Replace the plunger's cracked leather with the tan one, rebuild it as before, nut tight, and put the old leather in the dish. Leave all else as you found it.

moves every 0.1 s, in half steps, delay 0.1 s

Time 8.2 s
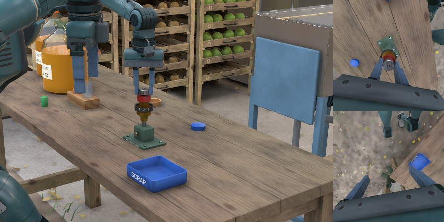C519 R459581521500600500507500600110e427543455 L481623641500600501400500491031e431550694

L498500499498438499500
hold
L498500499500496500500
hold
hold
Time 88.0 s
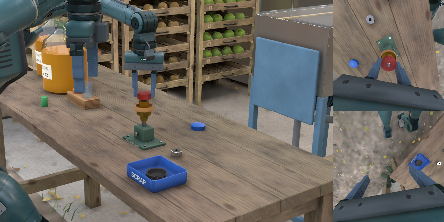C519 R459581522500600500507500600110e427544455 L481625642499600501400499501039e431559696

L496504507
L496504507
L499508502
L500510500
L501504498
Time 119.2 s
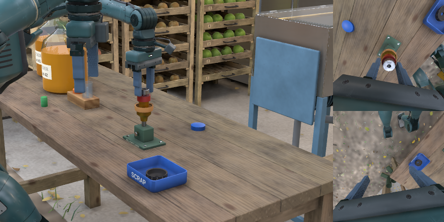C519 R459581522500600500507500600110e427544455 L481623642499600500439500420043e430561696

L500500500500444500500e501496498
L500500500500410500500
L500500497500396500500
L500500500500394500500e501498498
L500500500500394500500
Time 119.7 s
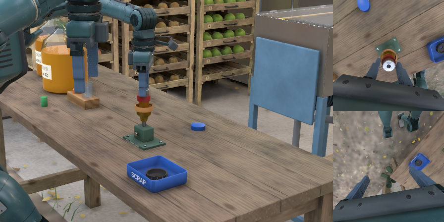C519 R459581522500600500507500600110e427544455 L481623642500600500501500400043e430561696

L500500500498394499500
L500500500498394499500e496494502
L500500500500394500500
L500498500499394502500
L500500500499394502500
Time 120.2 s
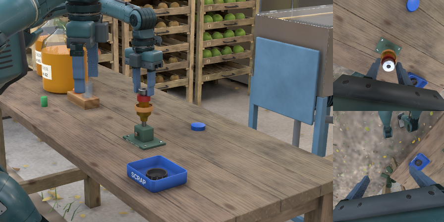C519 R459581521500600500507500600110e427544455 L481623642500600500583500444043e430560696

L500500500500396500500
L500500500500394500500
L500500500499394502500e501494498
L500500500499394502500
L500500500500394500500
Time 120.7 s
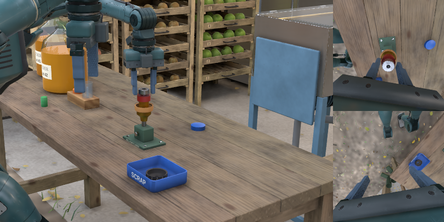C519 R459581522500600500507500600110e427544455 L481623642500600500593500537043e430560696

L500500500500394500500
L500500500500394500500
L500500500499394502500e501496498
L500500500499394502500
L500500500500394500500
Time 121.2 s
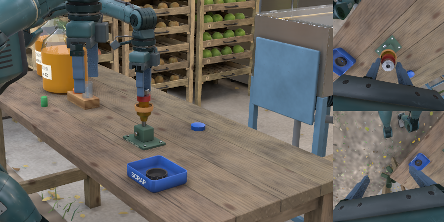C519 R459581521500600500507500600110e427544455 L481623642500600500522500598043e430560696

L500500500500394500500
L500500500500394500500e501496498
L500500500500394500500
L500500500498396499500
L500500500498396499500e497494500
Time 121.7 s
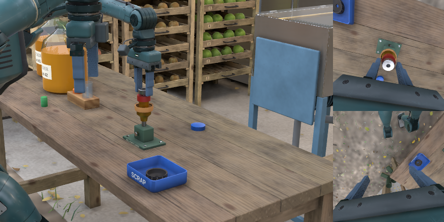C519 R459581521500600500507500600110e427544455 L481623642500600500431500573043e430560696

L500500500500394500500
L500500500499394502500
L500500500499426502460
L500500500500506500460
L500500500501576498460
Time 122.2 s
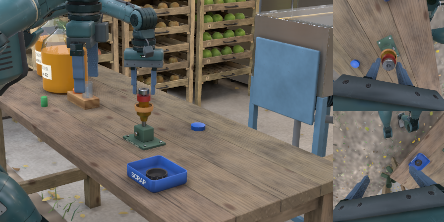C519 R459581522500600500507500600110e427545455 L481623642500600500400500503039e430560696

L500500500500606500466e499496502
L500500500500608500500
L500500500501608498500
L500500500501610498500
L499500502500610500500
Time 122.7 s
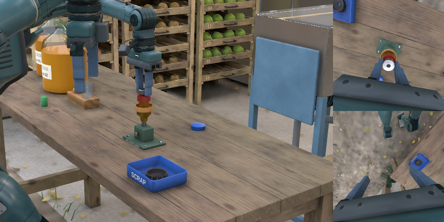C519 R459581522500600500507500600110e427544455 L481623642500600500444500583031e430560696

L499500502500608500500e501500498
L499500502501608498500
L499500502501608498500
L499500502501608498500e497498500
L499500502503608500500
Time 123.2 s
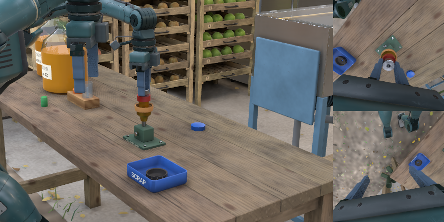C519 R459581521500600500507500600110e427544455 L481623641500600500539500592031e430560696

L500502503503608500500
L500502503501608498500
L500502503501608498500e500496500
L500502503501608498500
L500502503501608498500
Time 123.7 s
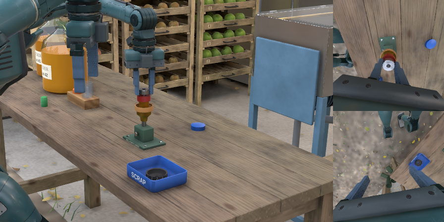C519 R459581521500600500507500600110e427544455 L481623641499600499598501517031e430560696

L500502503503608497500
L500502503503608497500e500500500
L500500503501600498500
L500500503500578497500
L500500503500560497500
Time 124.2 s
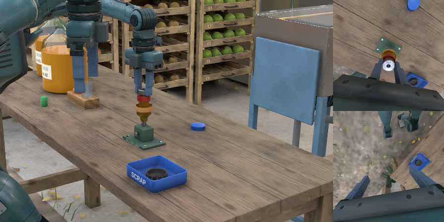C519 R459581521500600500507500600110e427544455 L481623641499600500573500431031e430560696

L500500500500554500500
L499500502500548500500
L499500502500534500500
L497500500500524500500e496492502
L500500500500492500500
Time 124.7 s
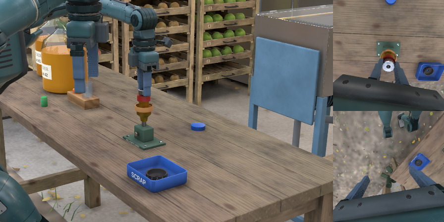C519 R459581521500600500507500600110e427544455 L481623642500600500542500409031e430561696

hold
hold
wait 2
L499500502500496500517
hold
L500500500
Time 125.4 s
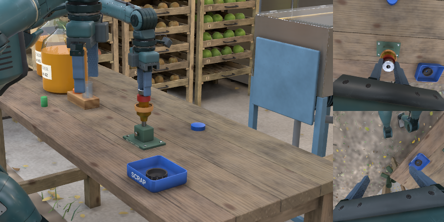C519 R459581521500600500507500600110e427545455 L481623642500600500546500411033e430560696

L501500498500500500500
hold
hold
L500488500500498500504
L500470500500494500500
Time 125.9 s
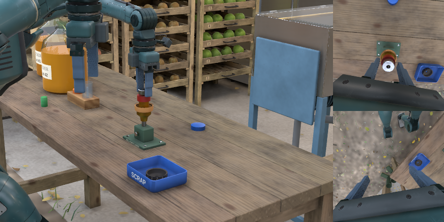C519 R459581522500600500507500600110e427545455 L481623642500600500546500411048e430560696

L497452500500490500511
L492440501500488500500
L477440502500484500506
L455448503500482500500
L431460506500480500507
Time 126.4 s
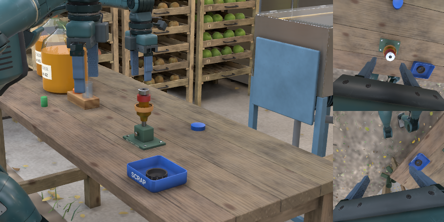C519 R459581521500600500507500600110e427545455 L478609642500600500556500417065e428558697

L413472509500480500500
L406478508499478502506
L406480508499480502500
L420484507500484503500
L442488505502488501500
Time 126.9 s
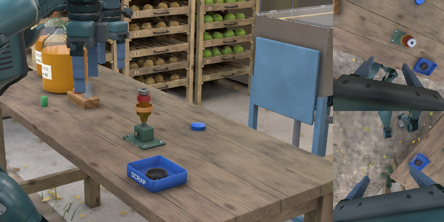C519 R459581522500600500507500600110e427545455 L455602644501600500570499429078e413560704

L466494502502492501500
L486498501
L497500500499500502503
hold
hold
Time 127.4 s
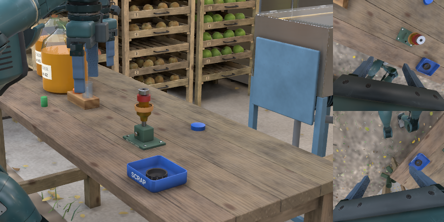C519 R459581521500600500507500600110e427545455 L449601645500600500574500432081e407562705

L500500500
hold
hold
hold
hold
